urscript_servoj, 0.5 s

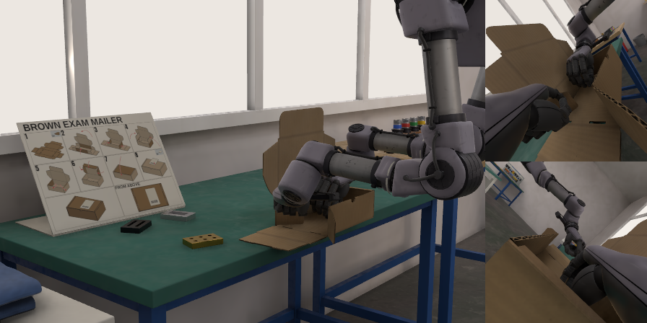R joints 4 -8 89 57 -91 -95, 401 -10 824, 10 48 -87, -11 88 47, 13, tips 15 34 124, 22 62 125, 5 62 126, -12 62 122, -32 64 109. L joints -17 3 112 53 -55 -60, 390 141 825, 27 -30 -91, -63 66 -41, 0, tips 32 -78 94, 26 -109 122, 5 -40 64, -11 -38 59, -27 -36 55. Torso joints 529. Base. Camera -491 1353 1221, 65 -75 -16, -76 -65 0
servoj([0.0739, -0.1475, 1.5614, 0.9920, -1.5847, -1.6550]) # right
rq_move(221) # right
set_thumb([0.015, 0.034, 0.124]) # right
set_index([0.022, 0.062, 0.125]) # right
set_middle([0.005, 0.062, 0.126]) # right
set_ring([-0.012, 0.062, 0.122]) # right
set_little([-0.032, 0.064, 0.109]) # right
servoj([-0.2993, 0.0585, 1.9483, 0.9219, -0.9620, -1.0468]) # left
rq_move(255) # left
set_thumb([0.032, -0.078, 0.094]) # left
set_index([0.026, -0.109, 0.122]) # left
set_middle([0.005, -0.040, 0.064]) # left
set_ring([-0.011, -0.038, 0.059]) # left
set_little([-0.027, -0.036, 0.055]) # left
set_torso([0.529])
set_base([0.000, 0.000, 0.0000])

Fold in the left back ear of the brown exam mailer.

servoj([0.0734, -0.1463, 1.5521, 0.9920, -1.5802, -1.6618]) # right
rq_move(183) # right
set_thumb([0.014, 0.020, 0.126]) # right
set_index([0.022, 0.062, 0.126]) # right
set_little([-0.031, 0.064, 0.109]) # right
servoj([-0.3522, 0.0235, 2.0963, 0.8085, -1.0598, -0.9608]) # left
set_thumb([0.033, -0.078, 0.095]) # left
set_index([0.027, -0.111, 0.121]) # left
set_ring([-0.011, -0.037, 0.059]) # left
set_little([-0.026, -0.036, 0.055]) # left
set_base([0.000, 0.000, 0.0001])
